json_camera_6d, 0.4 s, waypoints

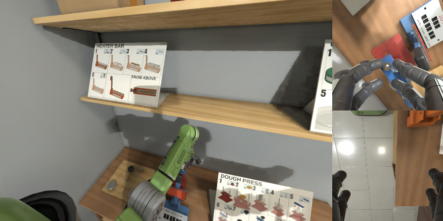R 611 595 225, 0 87 49, 29 -47 83, 126, tips 18 -74 147, 18 74 147, -18 74 147, -18 -74 147. L 107 328 655, -1 87 49, -78 30 -55, 14, tips 18 15 146, 18 -15 146, -18 -15 146, -18 14 147. Base. Camera 863, 0 -87 -49
{"right": {"position": [0.611, 0.595, 0.225], "rotation": [-0.958, -0.141, 0.250, 0.287, -0.472, 0.834], "gripper": 0.126, "thumb": [0.018, -0.074, 0.147], "index": [0.018, 0.074, 0.147], "middle": [-0.018, 0.074, 0.147], "ring": [-0.018, -0.074, 0.147]}, "left": {"position": [0.107, 0.328, 0.655], "rotation": [0.630, 0.383, -0.676, -0.777, 0.305, -0.551], "gripper": 0.014, "thumb": [0.018, 0.015, 0.146], "index": [0.018, -0.015, 0.146], "middle": [-0.018, -0.015, 0.146], "ring": [-0.018, 0.014, 0.147]}, "base": [0.000, 0.000, 0.000]}

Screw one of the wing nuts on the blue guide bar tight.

{"right": {"position": [0.610, 0.595, 0.224], "rotation": [-0.958, -0.141, 0.250, 0.287, -0.473, 0.833], "gripper": 0.126, "thumb": [0.018, -0.074, 0.147], "index": [0.018, 0.074, 0.147], "middle": [-0.018, 0.074, 0.147], "ring": [-0.018, -0.074, 0.147]}, "left": {"position": [0.107, 0.330, 0.656], "rotation": [1.000, 0.004, -0.011, -0.012, 0.491, -0.871], "gripper": 0.014, "thumb": [0.018, 0.014, 0.146], "index": [0.018, -0.015, 0.146], "middle": [-0.018, -0.014, 0.147], "ring": [-0.018, 0.014, 0.147]}, "base": [0.000, 0.000, 0.000]}
